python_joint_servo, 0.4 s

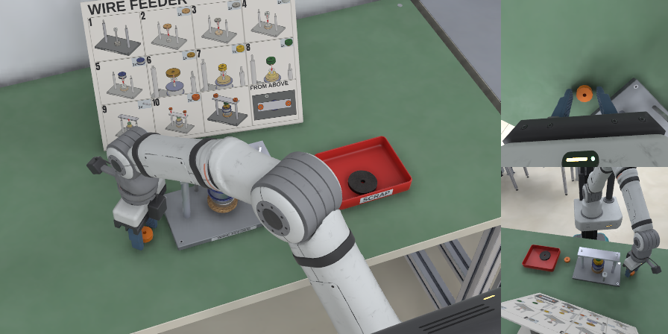R joints -13 32 90 0 58 -18, 625 128 869, 0 0 -100, 51 -86 0, 44. Torso joints 371. Camera -191 506 2099, 52 -39 -76, -59 -81 2
arm.servo_j([-0.223, 0.567, 1.568, -0.001, 1.010, -0.317])
arm.gripper.move(0.044)
torso.move(0.371)

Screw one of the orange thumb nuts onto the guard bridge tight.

arm.servo_j([-0.223, 0.568, 1.567, -0.001, 1.011, -0.324])
arm.gripper.move(0.006)
